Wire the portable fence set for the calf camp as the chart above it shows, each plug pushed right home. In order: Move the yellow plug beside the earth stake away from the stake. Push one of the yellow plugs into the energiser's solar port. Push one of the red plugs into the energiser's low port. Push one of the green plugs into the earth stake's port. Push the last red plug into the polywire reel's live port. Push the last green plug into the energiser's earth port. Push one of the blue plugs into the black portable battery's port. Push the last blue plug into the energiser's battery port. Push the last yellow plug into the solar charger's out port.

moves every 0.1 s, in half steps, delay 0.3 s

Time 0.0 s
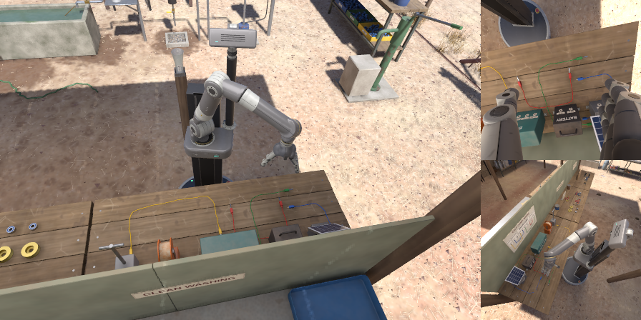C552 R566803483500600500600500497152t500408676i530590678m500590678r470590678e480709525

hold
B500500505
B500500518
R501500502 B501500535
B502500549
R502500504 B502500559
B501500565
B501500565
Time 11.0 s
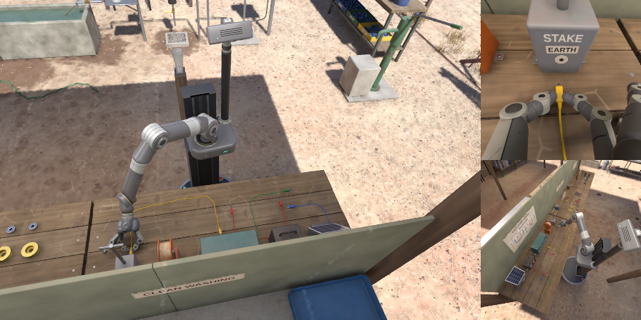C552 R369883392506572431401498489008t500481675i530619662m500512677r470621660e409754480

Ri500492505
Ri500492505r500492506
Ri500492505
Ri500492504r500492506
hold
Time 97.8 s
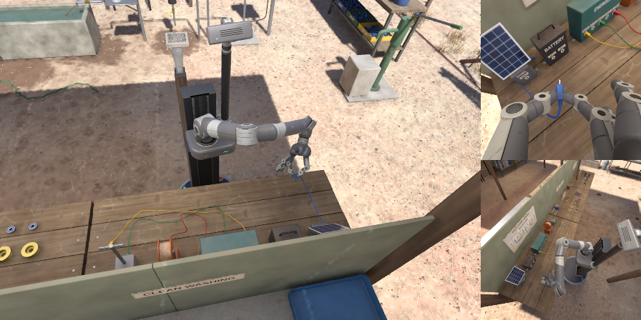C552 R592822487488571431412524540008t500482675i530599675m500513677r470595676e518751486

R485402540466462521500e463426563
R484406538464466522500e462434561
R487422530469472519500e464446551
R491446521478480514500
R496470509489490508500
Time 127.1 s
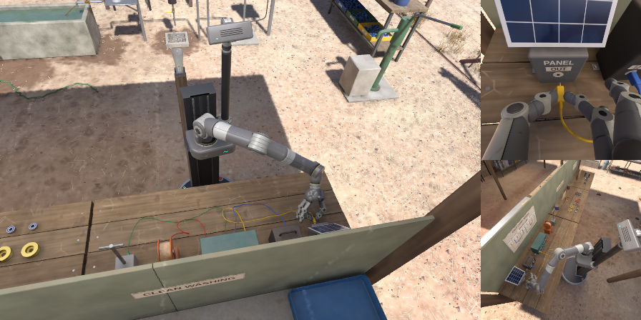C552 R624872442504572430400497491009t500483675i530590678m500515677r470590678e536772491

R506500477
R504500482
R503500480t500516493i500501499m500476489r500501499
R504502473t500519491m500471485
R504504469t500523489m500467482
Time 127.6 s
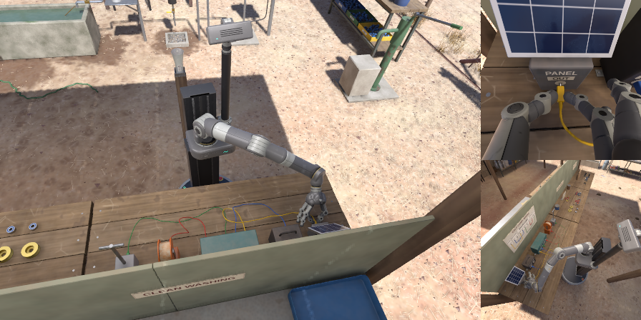C552 R625872436507572431401498488009t500483676i530594677m500515677r470594677e535774489

R502502470t500525488m500462479
R498504471t500528486m500458476
R497502481t500530484m500454472
R494502492
R494502494m500455472
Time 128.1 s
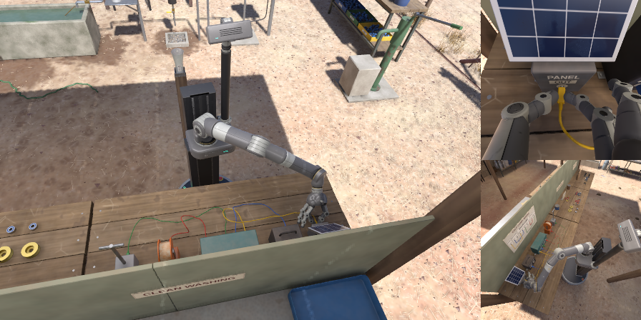C552 R626872435507573432401498488008t500484675i530595676m500515676r470594676e535775489

R496500493
R499500494
hold
R498500492
R499502485
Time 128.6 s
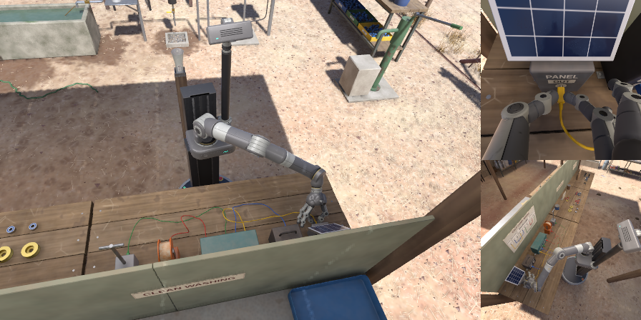C552 R626872435507572431401498488007t500484675i530595676m500514676r470594676e534774489

R499502478
R502502470
R503504462
R503506467
hold
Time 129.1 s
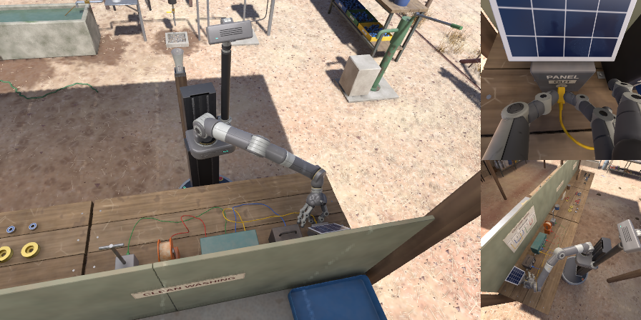C552 R626872435507573432401498488007t500484675i530595676m500515676r470594676e535775489

R501502477
R498500483
R497500490
R496500497
R496500497
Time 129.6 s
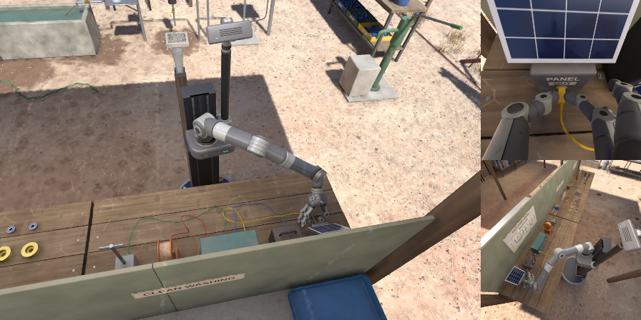C552 R626872434507573432401498488007t500485674i530595676m500515676r470594676e535776489

hold
hold
Rt500519491m500470485
R498500496t500503499m500494498
Rt500499500m500501500
R498500496t500498500m500502500
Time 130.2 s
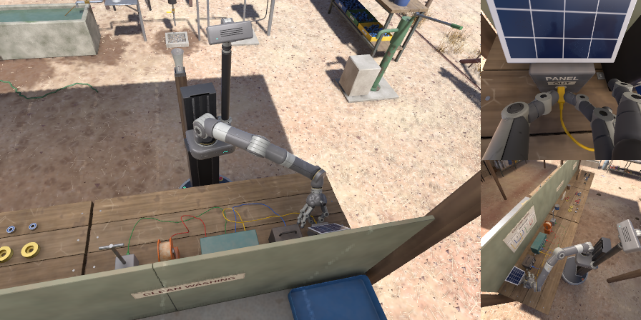C552 R626872434507572431401498488007t500484674i530595676m500515677r470594676e535775489

Rt500498500m500502500
hold
hold
Rt500499499
R498494505
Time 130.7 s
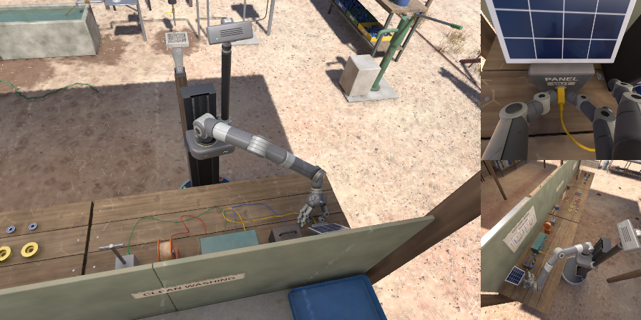C552 R626872434507572431401498488014t500481675i530595676m500518677r470594676e535775489

R495478516e493482499
R488460529t500496500i500509496m500504500r500509496e487464500
R474452537503500501500t500495501i500519490m500505500r500519490
R458448541507498501500t500495501i500520489r500520489
R437444547512498501500t500496501i500517489m500503500r500518488
R420438554513498500500i500512491m500502501r500513490
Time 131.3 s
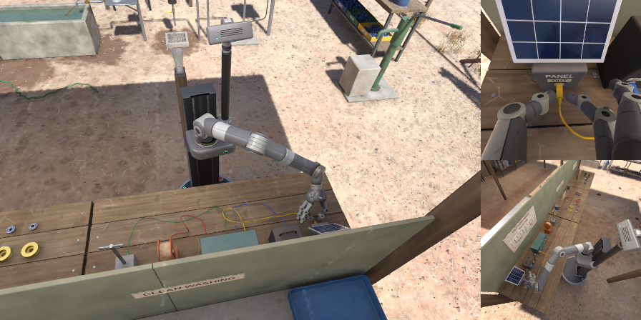C552 R624866439507572431401498488018t500479674i530599674m500520677r470599674e533770489

R413436558514496501500r500509492
R413438558515496503500i500505495e417412506
R412438556515496503500i500503497r500503497e414418512
R414440555515496503500i500503497e414422521
R416440554515496503500i500503497e416426529
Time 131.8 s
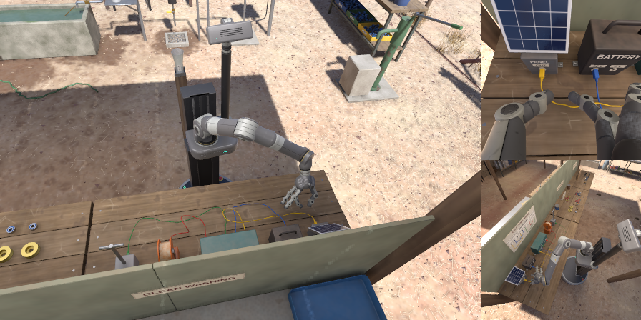C552 R605850453510579439401500484027t500474675i530621660m500524678r470622659e517745489

R426448549513498502500e425438533
R446462535510498502500
R467478522506498503500i500503497
R485490510i500503497
Ri500503497
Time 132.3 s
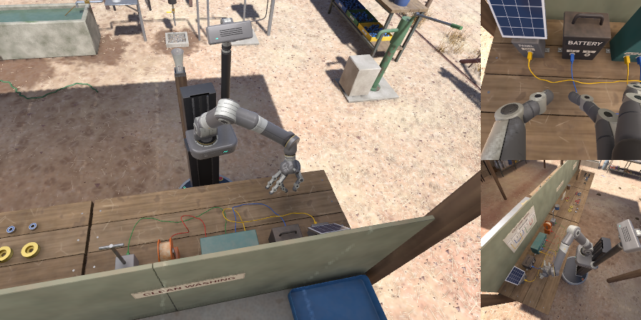C552 R583834467512585449402502480027t500474675i530619662m500524678r470624657e493724496

R502500499503502501500i500503497
Ri500503497
hold
Ri500505496
hold
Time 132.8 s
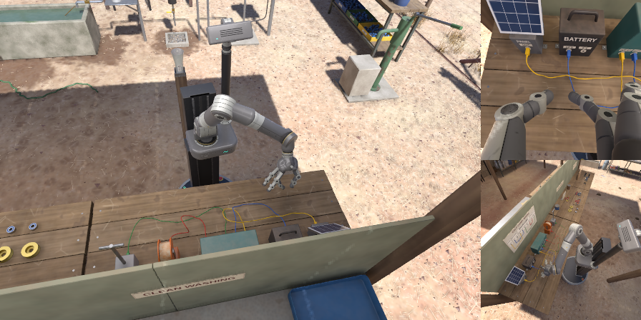C552 R580832469511587451402501480027t500474675i530617664m500524678r470624657e488721499

hold
Ri500505496
Ri500505496
hold
hold
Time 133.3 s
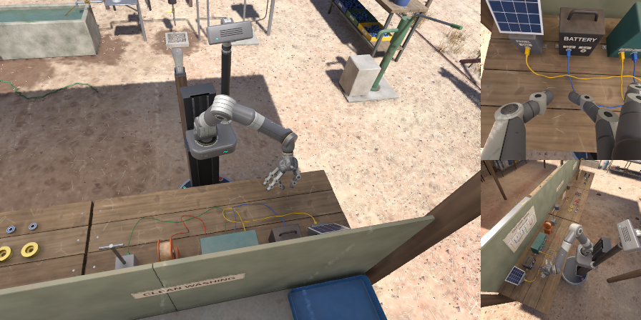C552 R580832469510587451402501480027t500474675i530620661m500524678r470624657e488721499

Ri500502498
hold
hold
hold
hold
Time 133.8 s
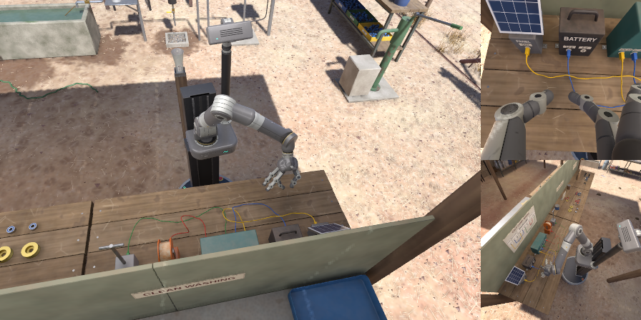C552 R580832469510587451402501480027t500474675i530623659m500524678r470624657e488721499

hold
hold
hold
hold
hold
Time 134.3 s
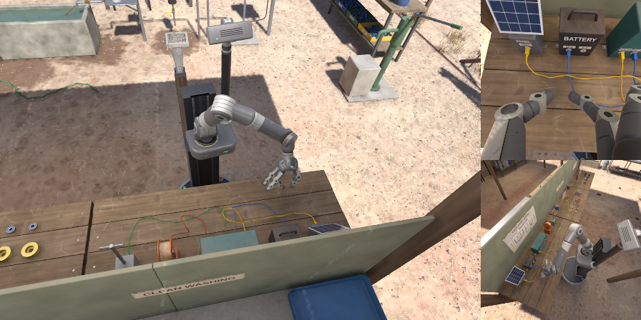C552 R580832469510587451402501480027t500474675i530623659m500524678r470624657e488721499

done
